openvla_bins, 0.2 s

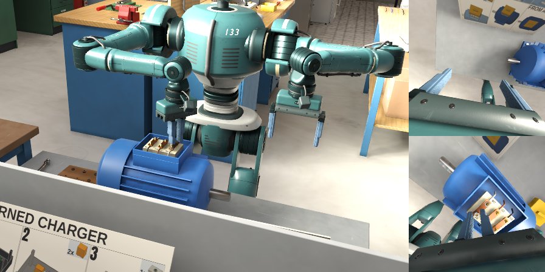R -82 8 1330, -5 90 43, -79 23 -57, 16. L 237 3 1226, -6 90 44, -95 -19 26, 110. Base. Camera 850, 5 -90 -44

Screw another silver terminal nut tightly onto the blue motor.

128 128 128 128 129 128 0 128 128 128 128 128 128 255 128 128 128
